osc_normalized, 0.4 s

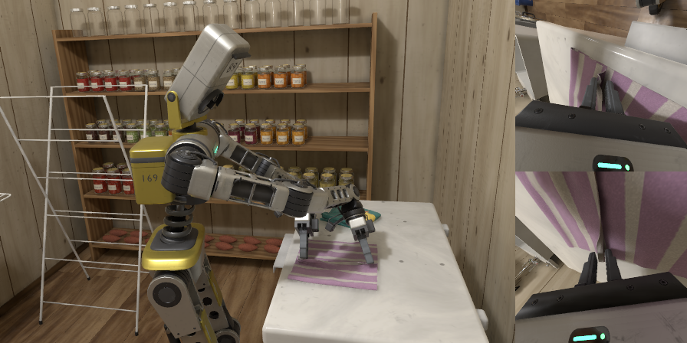R 554 -90 877, 21 -60 -77, 22 80 -56, 16. L 364 -41 875, -9 -64 -76, 20 74 -64, 15. Base. Camera 253 -1268 1535, -2 95 -30, 100 0 -4

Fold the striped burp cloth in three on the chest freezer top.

[0.023, 0.129, 0.003, 0.089, -0.023, -0.001, 0.65, 0.032, 0.130, 0.010, 0.034, 0.000, -0.013, 0.66, 0.000, 0.000, 0.000]
